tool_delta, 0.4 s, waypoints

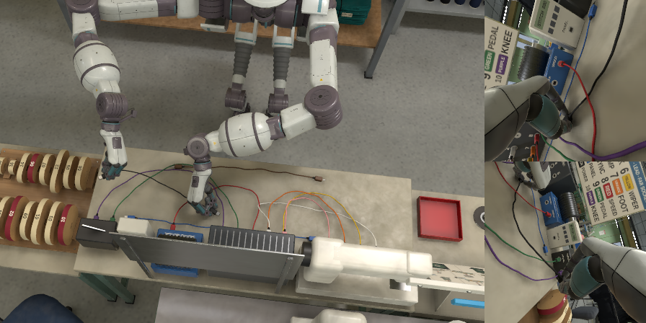R -459 1625 709, -48 81 -34, 46 -10 -88, 2, tips 20 42 154, 24 74 155, 9 55 83. L -92 1737 615, 47 81 -34, 46 10 88, 3, tips 21 -42 153, 24 -75 155, 9 -54 92. Base. Camera 1757, 1 91 42, 100 -1 0

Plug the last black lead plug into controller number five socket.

R500500500500500500498t501506499i500495499m500500499 L495499491500500500497t501497499i501504499m500501493 B500500500
